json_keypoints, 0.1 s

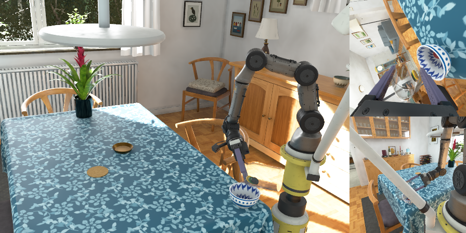R 214 231 124, -34 86 -37, -27 -47 -84, 67. Camera 221 1276 722, 23 -91 -36, -96 -26 5
{"arm": {"points": [254.5, 127.1, 168.9, 225.5, 251.1, 160.4, 202.2, 210.3, 87.5]}}

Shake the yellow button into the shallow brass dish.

{"arm": {"points": [283.4, 109.6, 170.3, 267.5, 233.8, 155.5, 244.4, 199.3, 90.8]}}
